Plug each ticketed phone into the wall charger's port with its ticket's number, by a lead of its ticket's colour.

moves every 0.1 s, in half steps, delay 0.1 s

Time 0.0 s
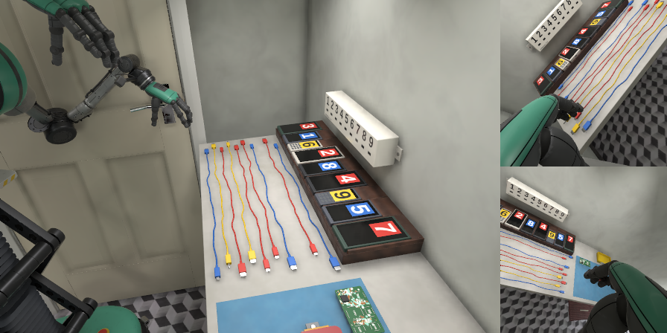C532 R427532399500600500599500484096t515488623i521606624m504606625r487607622l472604602e375505325 L429609500499600501401499517096t515512623i521394624m504394625r487393622l472396602e335606497

hold
B503496500
B511487500
B520478500
B523474500
B519479500
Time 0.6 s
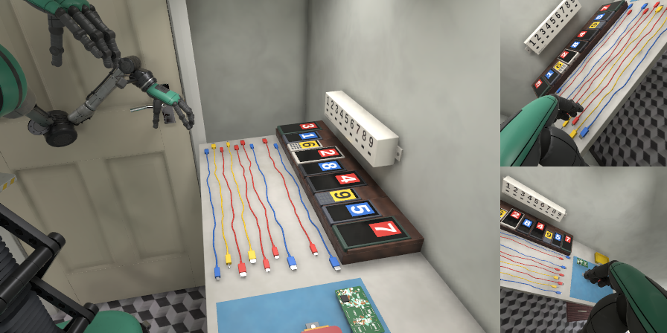C532 R430531393501600500599499484096t515488623i521606624m504606625r487607622l472604602e378505319 L432609494500600500401500517096t515512623i521394624m504394625r487393622l472396602e339606491

B509490500
hold
L488502519
hold
hold
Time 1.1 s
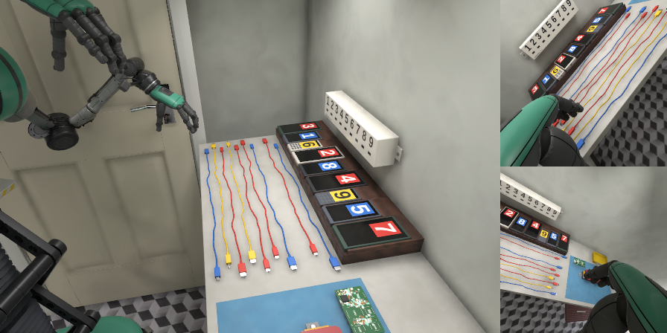C532 R433531389500600500599499484096t515488623i521606624m504606625r487607622l472604602e382505313 L435609490500600500401500517096t515512623i521394624m504394625r487393622l472396602e343605485

hold
hold
hold
hold
hold
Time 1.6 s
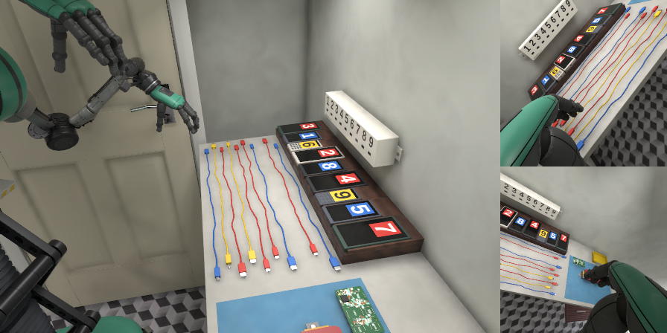C532 R434532387500600500599500484096t515488623i521606624m504606625r487607622l472604602e382505313 L436609488499600501401499517096t515512623i521394624m504394625r487393622l472396602e343605485

hold
R501494496 L501494496
R500480497e501488501 L500480497e497480503
R497462500e501474501 L499462501e495458506
R496448502e497460503 L499448501e493446507
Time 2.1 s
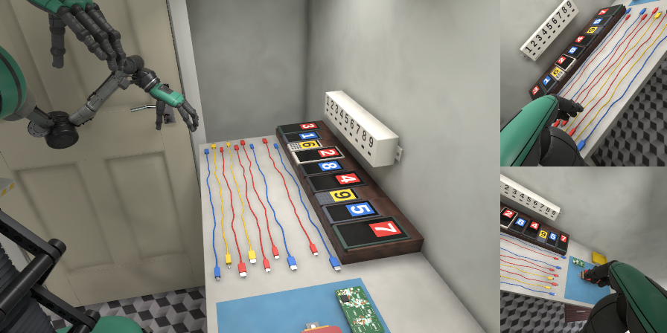C532 R434529387500600500599500484096t515488623i521606624m504606625r487607622l472604602e382505313 L436606489499600501401499517096t515512623i521394624m504394625r487393622l472396602e343604486

R496450502e499460504 L497450500e496448507
R500456500e499464504 L500454500e496452504
R504468498e500466500 L503466500e493456502
Re501480499 Le492470500
hold
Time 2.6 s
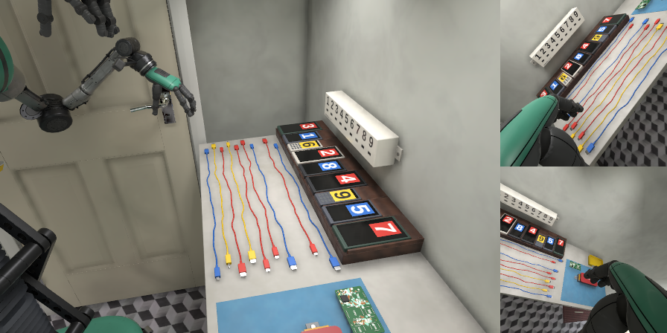C532 R434517388500600500599500484096t515488623i521606624m504606625r487607622l472604602e381494314 L436594489499600501401499517096t515512623i521394624m504394625r487393622l472396602e342591487

hold
hold
hold
hold
R499498501
R499502507504500501500
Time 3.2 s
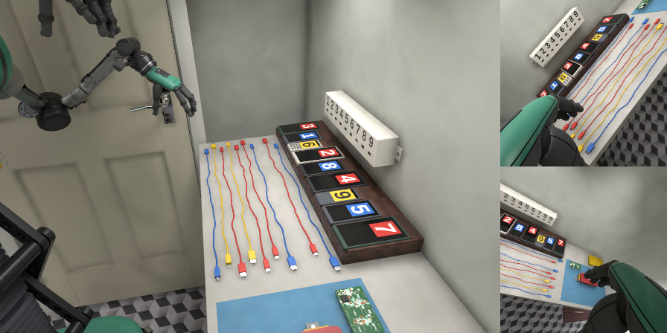C532 R434517388500600500599500484096t515488623i521606624m504606625r487607622l472604602e382494314 L436595489499600501401499517096t515512623i521394624m504394625r487393622l472396602e341589487

R501508517511498502500
R500514527520498505500
R496518537527498506500
R495518547536498509500
R491518557543498512500e515530492 L499498499
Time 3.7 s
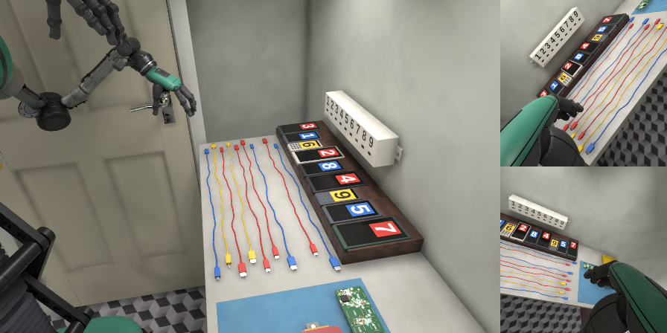C532 R434521395497599517599506486096t515488623i521606624m504606625r487607622l472604602e384497313 L436595489499600501401499517096t515512623i521394624m504394625r487393622l472396602e341589487

R484516564550498516500e515534489
R479512570556500522500e516544485
R476504573565502527500e519552488
R472492575571504533500e518560484
R469478572577506541500e516562485
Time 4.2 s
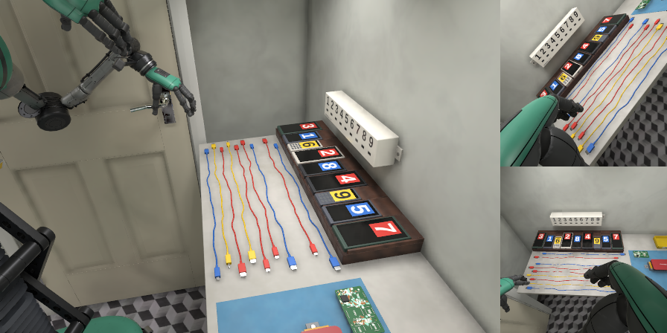C532 R428523415480576562595530495096t515488623i521606624m504606625r487607622l472604602e388508310 L436595489499600501401499517096t515512623i521394624m504394625r487393622l472396602e341589487

R469462564580508549500
R471444549586510557500
R479432532589510566500e506584481
R490420510591510573500e501584482
R505412486592510580500e497588483
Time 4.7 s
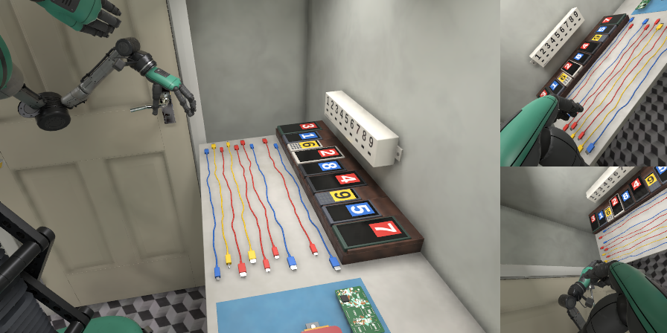C532 R421506430468497595571566526096t515488623i521606624m504606625r487607622l472604602e391526306 L436595489499600501401499517096t515512623i521394624m504394625r487393622l472396602e341589487

R521410457595506588500e491592483
R538418429598504591500e484596485
R557430403600502592500
R568452383601498594500
R567478374601494588500
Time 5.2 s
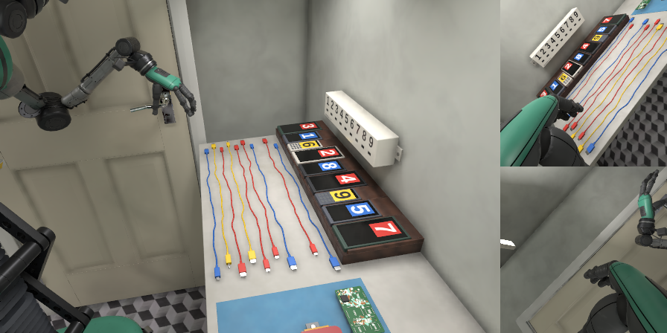C532 R432482412512415551519552583096t515488623i521606624m504606625r487607622l472604602e388549302 L436595489499600501401499517096t515512623i521394624m504394625r487393622l472396602e341589487

R564502374601492580500e466590504
R562524374601490574500e464584510
R556546372603490568500e461576507
R549568368604492564500e456570506
R540590368604496558500e454566506
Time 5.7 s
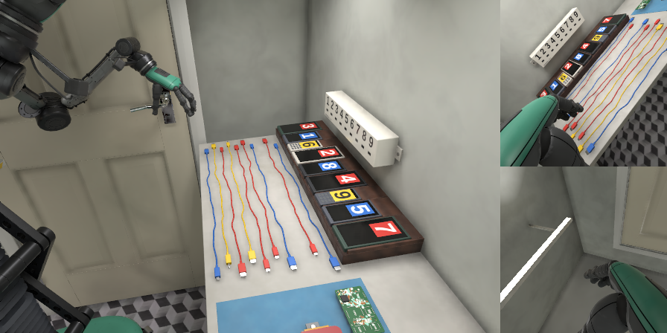C532 R450488375570433477500467595096t515488623i521606624m504606625r487607622l472604602e379570301 L436595489499600501401499517096t515512623i521394624m504394625r487393622l472396602e341589487

R529608371604500553500e452560508
R515622378605504545500e451556506
R501632387602510540500e449552508
R488636399596516534500e451546509
R475640409590522532500e451542509
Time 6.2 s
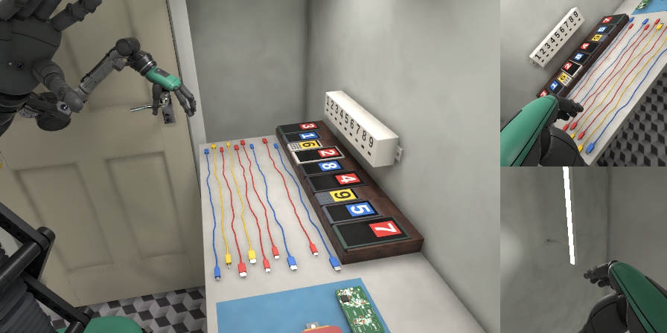C532 R455521341584508446528409530096t515488623i521606624m504606625r487607622l472604602e366585302 L436595489499600501401499517096t515512623i521394624m504394625r487393622l472396602e341589487

R467654418585528535500e449540510
R467686426570530551500e442540512
R471710443549524570500e442536512
R469706463530514579500e448530515
R461684477521506577500e455524513
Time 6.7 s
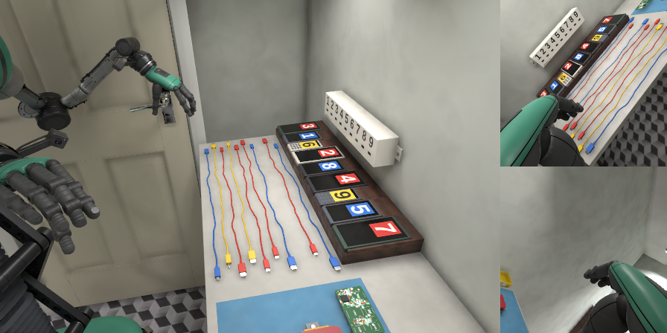C532 R446571323552572455565432466096t515488623i521606624m504606625r487607622l472604602e351596304 L436595489499600501401499517096t515512623i521394624m504394625r487393622l472396602e341589487

R453660486517500570500
R449634494515496560500
R455608499513490550500
R466584499509486541500
R476564500506486532500e483504503
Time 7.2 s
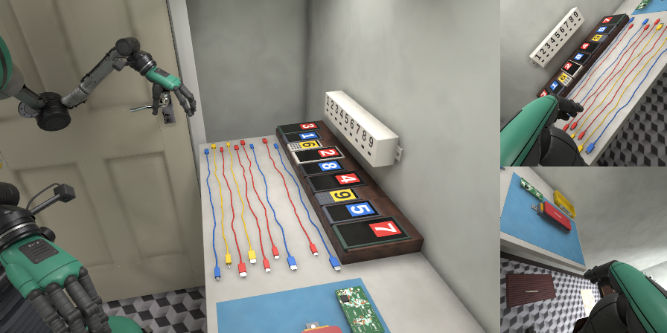C532 R433610321506595468591482463096t515488623i521606624m504606625r487607622l472604602e340600306 L436595489499600501401499517096t515512623i521394624m504394625r487393622l472396602e341589487

R484548499505486524500e486504506
R490534502505488515500e490504502
R494522500502492510500e494502500
R497510500502496504500
R500502500501498501500
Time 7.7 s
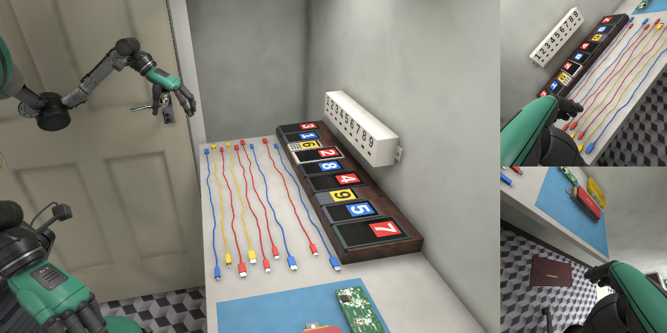C532 R429620321492595471596499473096t515488623i521606624m504606625r487607622l472604602e337601307 L436595489499600501401499517096t515512623i521394624m504394625r487393622l472396602e341589487

hold
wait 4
Li499500500m500510500r500504501
Li497500500m500534493r500524499l501512505
Li495500500m501555471r501558481l504543504
Li495500500m502548457r502559455l507563480
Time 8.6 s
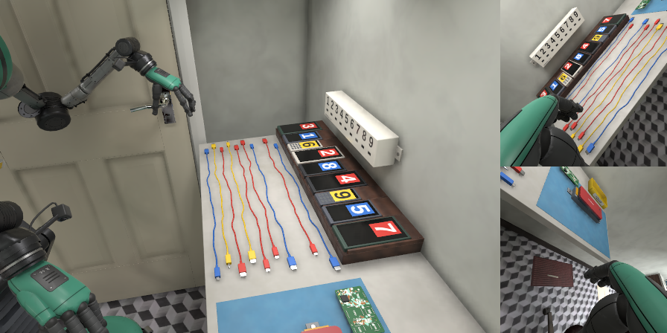C532 R429620321492596471596500473096t515488623i521606624m504606625r487607622l472604602e336601307 L436595489499600501401499517096t515512623i520394624m504408624r487401623l472398604e341589487

Lm502526462r502537451l505549456
Lm501508480r502511468l502521458
Lm500502493r501501489l500502477
Lm500500495l501500495
Lm500500496r500499495l501499496
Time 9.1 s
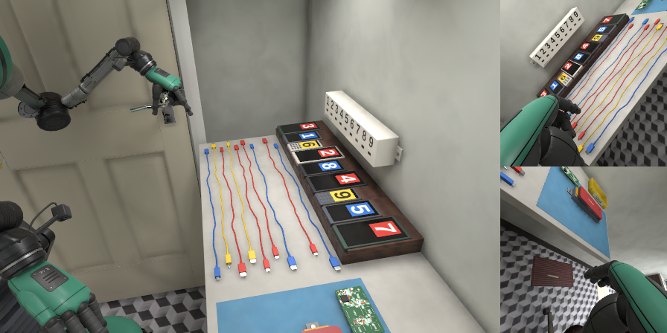C532 R429620321492596471596500473096t515488623i521606624m504606625r487607622l472604602e336601307 L436595489499600501401499517072t515512623i515395624m506457578r490461571l478462563e341589487

Rm500498500
Ri498500500m500481499r500489501l500498501 Lr500500498l500500498
Ri496500500m500456485r500458494l502476507 Lr500500499l500500499
Ri495500500m502445462r502437467l506446496
Rm502459456r503449448l507439468
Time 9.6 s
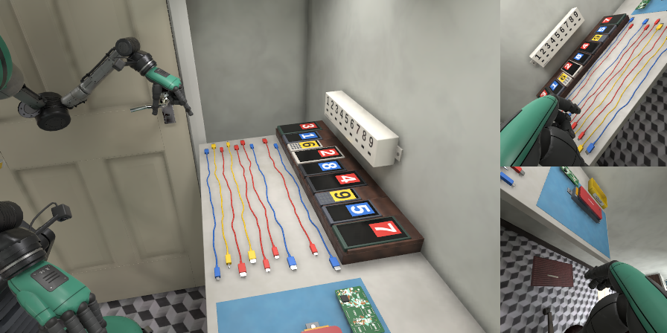C532 R429620321492596471596500473092t515488623i519606624m504584623r487590622l472598605e336601307 L436595489499600501401499517072t515512623i515395624m506456575r490460567l479461560e341589487

Ri498500500m502483469r502477457l505462455
Rl501490466
Rm500499494r500500495l500501484
Rm500500496r500500498
Rm500500497r500501496l501500496
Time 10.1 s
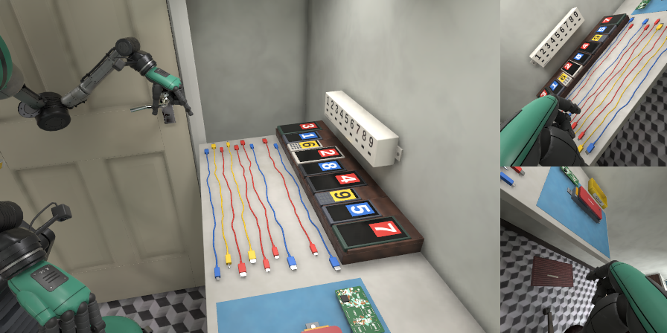C532 R429620321492596471596500473072t515488623i515605624m506544578r490539570l478539563e336601307 L436595489499600501401499517072t515512623i515395624m506457575r490460566l479461559e341589487

R500500500500498500500t500503501i500497501 L501500499501500499500t500497501i500509502
R500500500494492500500t500509502i500492502 L505504491507502493500t500491502i500514502
R500502497490482499500t500511501i500489501 L511512485515504487500t500489501i500516501
R501502496487474499500t500512500i500487499 L515518478522506482500t500489500i500512500
R501504496484470499500t500509498i500489494 L517520472526506478500t500490500i500511500
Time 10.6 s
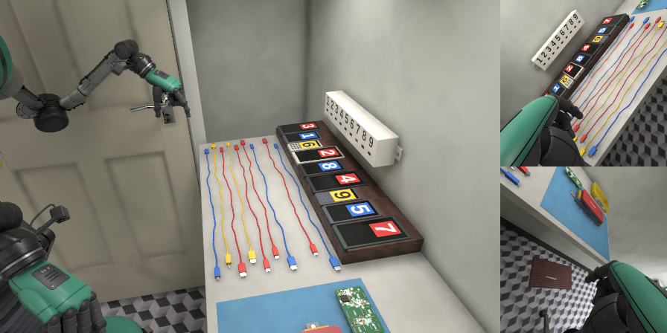C532 R430620321494594467598499480060t515496625i516597626m506544575r490540567l479539559e336601305 L437596488504600506402503518057t515504625i515408626m506457575r490460566l479461559e339590486

R504504496483468498500t500509492i500488486 L520522469527506476500t500489500i500512500
R504504496483468498500t500512484i500489484 L521522468529506478500t500488500i500512500
R503504497484468499500t501510485i501490489 L526524466530506479500t500489500i500512500
R503504497484468499500t500510489i501490495 L528528461532504480500t500490500i500512500
R504504496482468499500t501511496i501490499 L531530458533504485500t500491500i500506500
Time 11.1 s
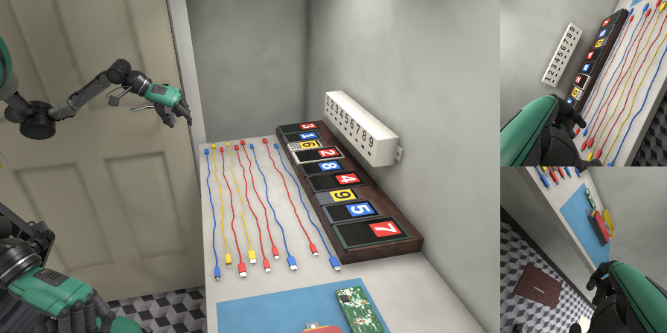C532 R431621320507588453600497509031t516514611i516577609m506544575r490540567l479539559e333598297 L443602480524592530405516527031t515487625i515427626m506457574r490460566l479461559e332594480

R503506494482468499500t501510499i502488500 L535532453533502487500t500491500i500505500
R503506494483468498500t501510500i500495500 L539534449535500489500t500493500i500502500
R503506494484468499500i501495500 L542536446537498493500t501490498i502513497m500500499r500500499l500500499
R503504494484468499500t500505500 L543536445537496499500t500498500i500501500m500499500r499500500l500500501
R503504494484468499500t500498499i501496499r500500499 L546536442535492503500t500497499i500502499m500499500r499500500
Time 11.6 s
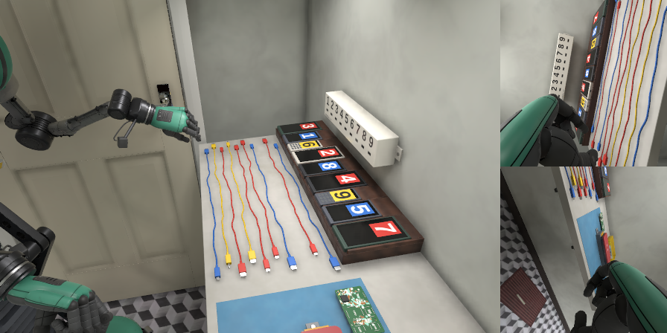C532 R432622318523579443593500538011t517528607i518565608m506544574r490540567l479539559e330593288 L453611469534575557407517533013t515474624i516437625m506457574r490460566l479461559e336599471

R501504493483468498500t501505496i502489495m500500497r500500497l500500498 L547536440533490506500t499500501i498494501m500500501r500500501l500500501
R501504493484470499500t501501500i499500500m500499500r500500499l500500501 L547534440531490507500
R503504494487476499500t500504499i500497499m500500499l500500501 L538528450526490507500i499497501
R503502497490482499500t500500502i499505503m500500501r500500501 L528518464519492506500
R501500499494490500500 L515510481510496504500i500499500
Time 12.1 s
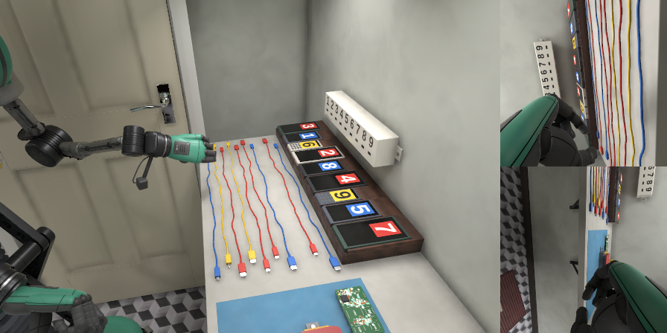C532 R434623316539570441579507561004t518532606i518559606m506543574r490540565l479539559e328586280 L465619454525556579404503528011t515472625i515436625m506456575r490460566l478461560e353604456

Rt500499501m500500501 Lm500500499
hold
hold
hold
B503500502
